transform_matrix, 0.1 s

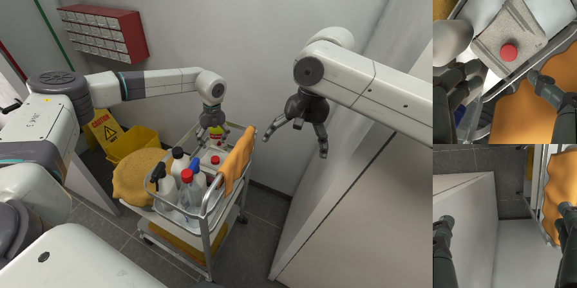R 514 47 1173, 0 0 -100, 0 100 0, 126, tips 0 -75 146, 12 74 147, -12 74 147. L 566 331 1010, -2 0 -100, 68 -74 -1, 58, tips 0 38 146, 12 -37 146, -12 -37 147. Camera 85 42 1547, 62 35 -70, 48 -88 -2
right matrix: -1.000 0.002 -0.002 0.514 0.002 1.000 -0.002 0.047 0.002 -0.002 -1.000 1.173; gripper: 0.126; thumb: 0.000 -0.075 0.146; index: 0.012 0.074 0.147; middle: -0.012 0.074 0.147
left matrix: 0.736 0.677 -0.016 0.566 0.677 -0.736 0.000 0.331 -0.012 -0.011 -1.000 1.010; gripper: 0.058; thumb: 0.000 0.038 0.146; index: 0.012 -0.037 0.146; middle: -0.012 -0.037 0.147

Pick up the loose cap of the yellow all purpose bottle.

right matrix: -1.000 0.002 -0.001 0.514 0.002 1.000 -0.001 0.048 0.001 -0.001 -1.000 1.173
left matrix: 0.699 0.715 -0.008 0.570 0.715 -0.699 0.002 0.327 -0.004 -0.007 -1.000 0.985; index: 0.012 -0.038 0.146; middle: -0.012 -0.038 0.147
